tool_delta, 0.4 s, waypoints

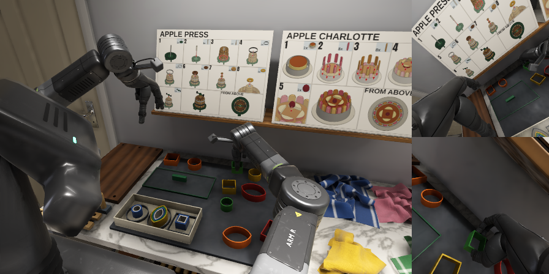R 112 557 798, 1 100 7, 11 -7 99, 38, tips 15 20 124, 24 73 125, 6 73 125, -10 40 61, -21 40 55. L -177 300 716, 0 100 0, -30 0 -95, 96, tips 15 12 123, 23 -106 124, 6 -106 125, -10 -40 66, -21 -39 60. Base. Camera 1505, -1 48 88, 100 2 0

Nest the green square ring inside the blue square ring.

R548432475500500498486t501518496i499491498m500491498r500501497l500501497 L500500500500500500500t500500500i500500500r500500500l501501500 B499500500
